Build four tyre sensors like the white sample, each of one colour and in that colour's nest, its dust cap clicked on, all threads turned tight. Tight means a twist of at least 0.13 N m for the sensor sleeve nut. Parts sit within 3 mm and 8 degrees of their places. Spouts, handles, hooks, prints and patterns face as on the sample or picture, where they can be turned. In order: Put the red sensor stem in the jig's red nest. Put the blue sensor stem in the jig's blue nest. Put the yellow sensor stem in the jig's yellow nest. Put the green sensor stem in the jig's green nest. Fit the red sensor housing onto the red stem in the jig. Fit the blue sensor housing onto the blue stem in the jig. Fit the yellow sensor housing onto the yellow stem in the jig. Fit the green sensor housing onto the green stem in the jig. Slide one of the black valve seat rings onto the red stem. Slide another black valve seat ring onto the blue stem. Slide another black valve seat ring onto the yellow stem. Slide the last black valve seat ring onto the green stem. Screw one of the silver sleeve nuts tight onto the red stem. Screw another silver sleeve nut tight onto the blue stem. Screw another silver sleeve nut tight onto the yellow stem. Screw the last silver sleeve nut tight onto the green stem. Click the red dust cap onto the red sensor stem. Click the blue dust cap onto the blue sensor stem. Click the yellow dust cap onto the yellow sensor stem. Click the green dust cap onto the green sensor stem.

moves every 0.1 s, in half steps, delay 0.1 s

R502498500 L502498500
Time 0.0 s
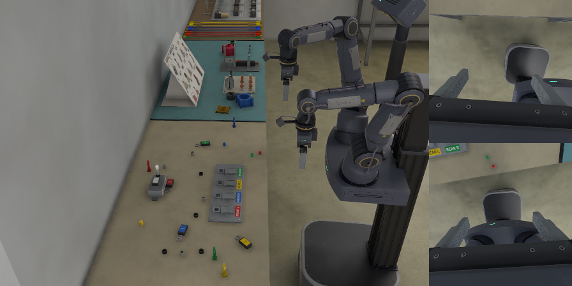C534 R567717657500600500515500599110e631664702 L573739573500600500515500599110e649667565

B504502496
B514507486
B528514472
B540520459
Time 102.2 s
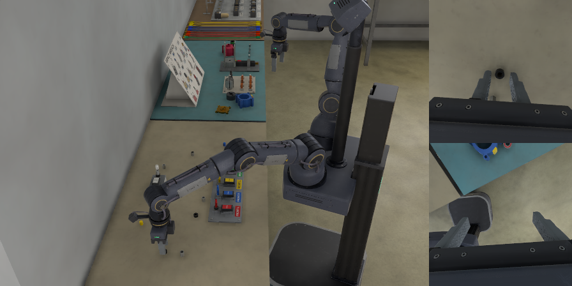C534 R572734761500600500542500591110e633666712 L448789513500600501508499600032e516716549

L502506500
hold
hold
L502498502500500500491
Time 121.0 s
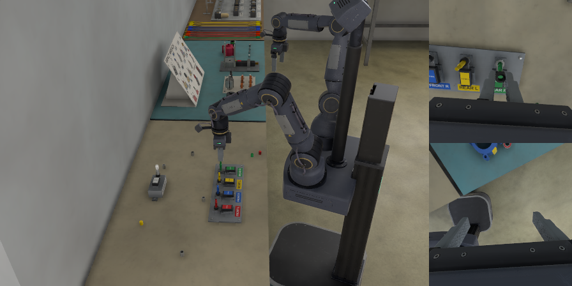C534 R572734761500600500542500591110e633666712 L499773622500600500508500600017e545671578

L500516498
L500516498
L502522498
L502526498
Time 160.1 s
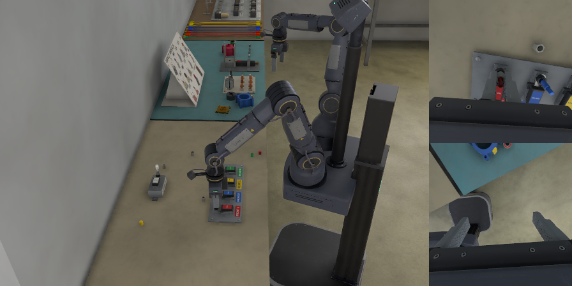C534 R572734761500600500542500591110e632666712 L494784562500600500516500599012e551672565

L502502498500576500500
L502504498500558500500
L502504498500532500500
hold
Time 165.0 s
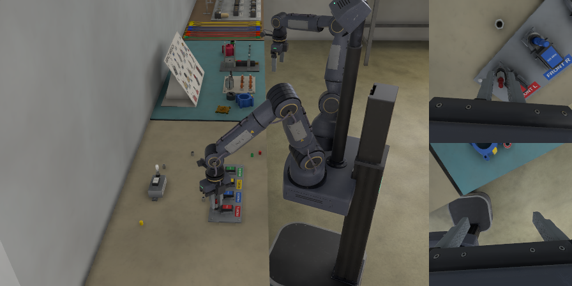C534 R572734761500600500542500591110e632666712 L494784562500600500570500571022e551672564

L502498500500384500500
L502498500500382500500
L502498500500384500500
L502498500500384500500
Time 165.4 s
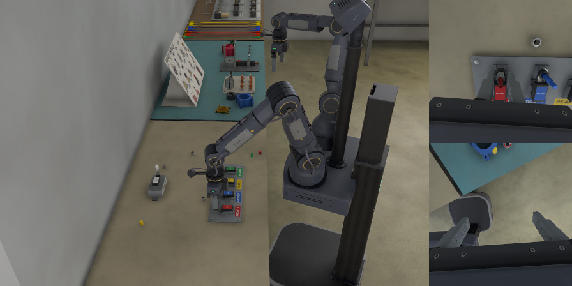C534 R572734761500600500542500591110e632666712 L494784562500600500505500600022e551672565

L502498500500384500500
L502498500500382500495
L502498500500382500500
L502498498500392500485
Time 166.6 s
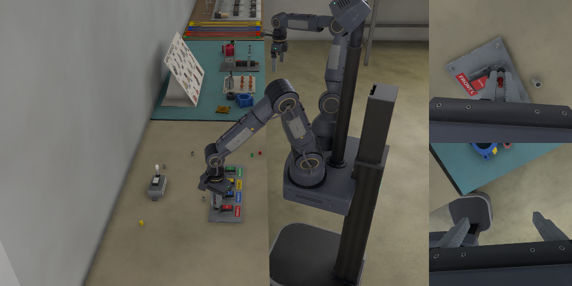C534 R572734761500600500542500591110e632666712 L494784562500600500425500566012e550671568

L502502500500602500500
L502502498500596500500
L502504498500578500500
L502504498500558500500
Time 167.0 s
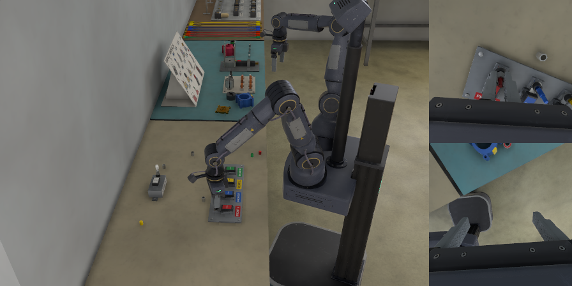C534 R572734761500600500542500591110e632666712 L494784562500600500489500599012e551672566

L504504498500534500500
hold
L504504498500504500500
hold
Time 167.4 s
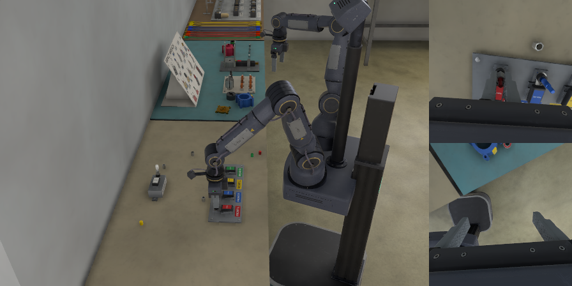C534 R572734761500600500542500591110e632666712 L494784562500600500504500600012e551672566

hold
L502504498500534500500
L502504498500570500500
L502504498500600500500
L504504498500610500500
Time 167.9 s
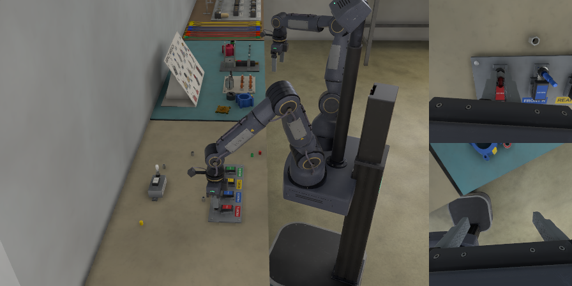C534 R572734761500600500542500591110e632666712 L494784562500600500526500597012e551672565

L504504498498604500500
L502504498498590500500
L502504498500558500500
hold
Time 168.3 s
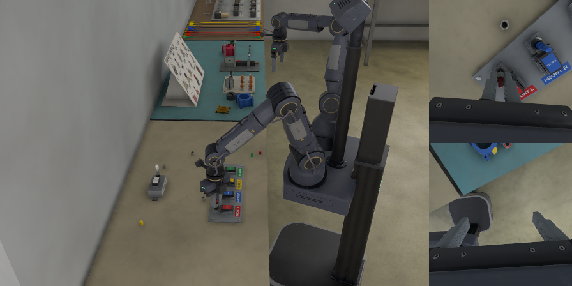C534 R572734761500600500542500591110e632666712 L494784562500600500582500557012e551672564

hold
hold
L502504498498504500512
hold
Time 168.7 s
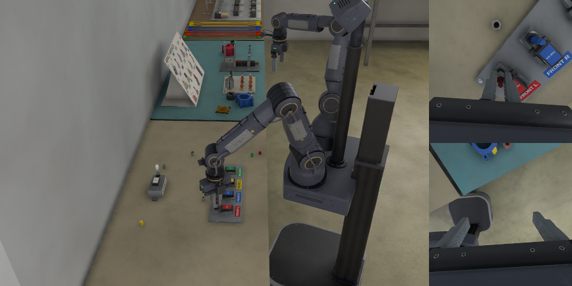C534 R572734761500600500542500591110e632666712 L494784562500600500587500549012e551672564

hold
hold
hold
hold
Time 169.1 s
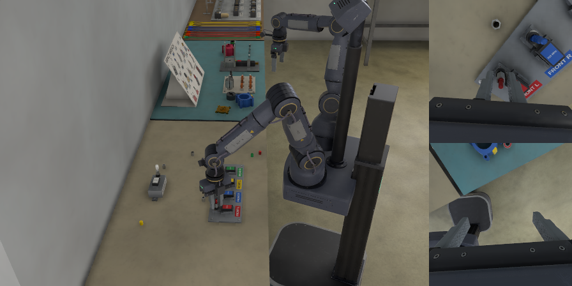C534 R572734761500600500542500591110e632666712 L494785562500600500588500548024e551673564

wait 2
L502480500
L502460500500496500505
L496436506500484500500
L489428517500466500500
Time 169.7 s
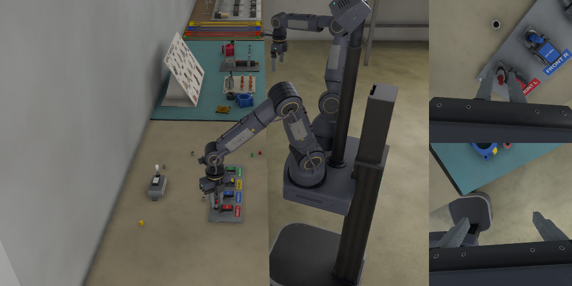C534 R572734761500600500542500591110e632666712 L494781562500600499587500549024e553671564

L472448536500446500500
L459484552500430500500
L451526561502420500500e442520501
L455554557502420500500e430528504
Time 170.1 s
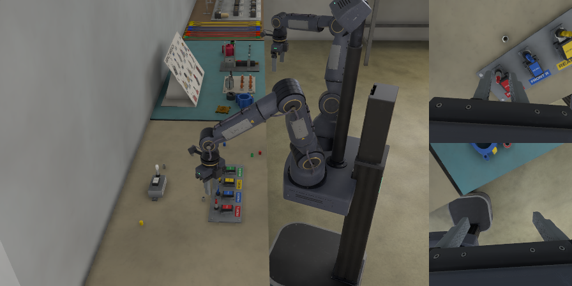C534 R572734761500600500542500591110e632666712 L488771569500600499565500576029e554670566

L468554540500432500500
L483536523500452502500
L495516510500474502500
hold
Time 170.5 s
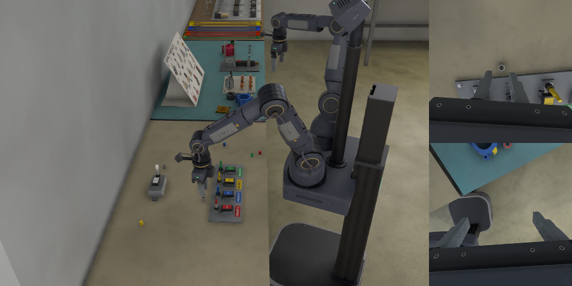C534 R572734761500600500542500591110e633666712 L481781578500600500521500598029e542675568

L500500500
hold
L502500498
L502510500
L502522500
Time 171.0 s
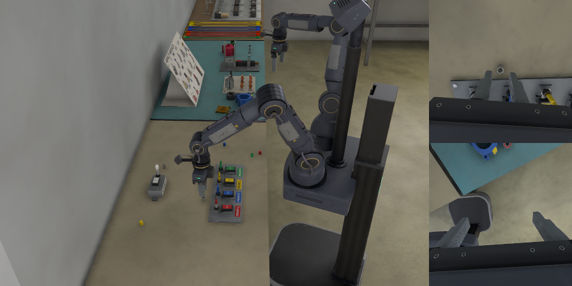C534 R572734761500600500542500591110e633666712 L481782578501600500520500598029e542675568

L502534500
L502540498500500500489
L502534500
L502520500
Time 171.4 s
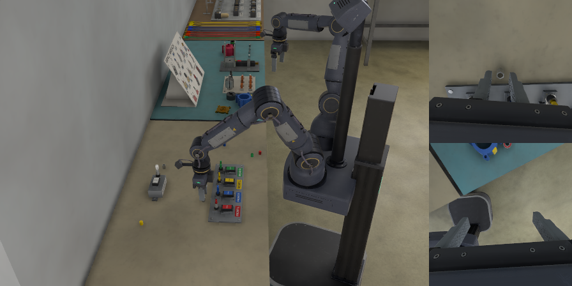C534 R572734761500600500542500591110e633666712 L481788578501600500520500598029e538677568

L502508500
L502502498
hold
L502498500500500500491
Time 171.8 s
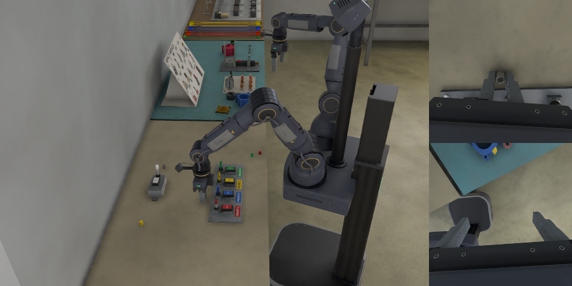C534 R572734761500600500542500591110e633666712 L481791578501600500520500598018e537679568

L502498500
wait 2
L502498500500500500497
L502498500500500500497
L500498500500500502497
L500500500500500502497
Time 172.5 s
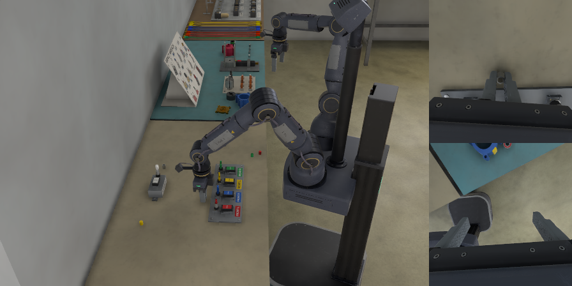C534 R572734761500600500542500591110e633666712 L481791578501600500520500598012e537679568

L502500500500500500505
hold
hold
L502488500
L502478500500496500500
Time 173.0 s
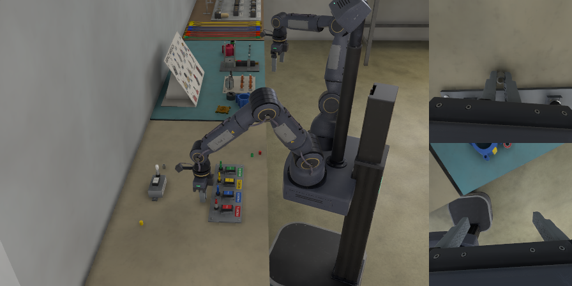C534 R572734761500600500542500591110e633666712 L481791578501600500520500598012e537678568

L504470500500480500500
L504470500500458500500
L506468500500432500500
L508468502500412500500
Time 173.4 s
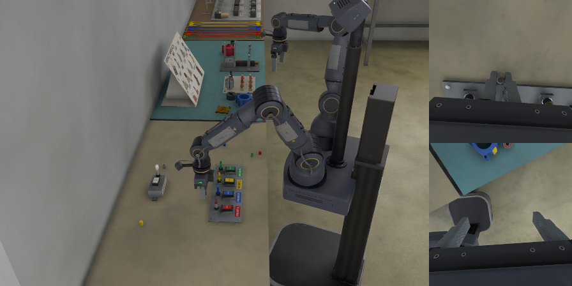C534 R572734761500600500542500591110e633666712 L481785578500600500499500600012e541676569

L510470503500404500500
L510472501500400500500
L512472501500400500500
L514470503500398500500
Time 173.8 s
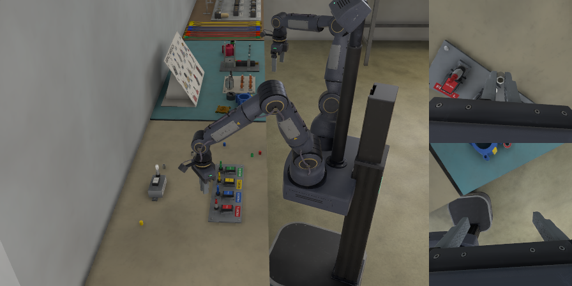C534 R572734761500600500542500591110e633666712 L483779579501600500435500576012e545672572

L516472505500400500500
L516474503500400500500
L518476503500400500500
L520476505500398502500
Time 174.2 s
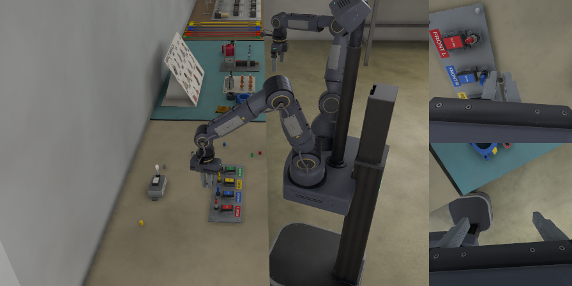C534 R572734761500600500542500591110e633666712 L486774580500600500401500516012e550670573

L524480507500398502500
L528486506500398500500
L530496506500398498500
L528502506500400500500
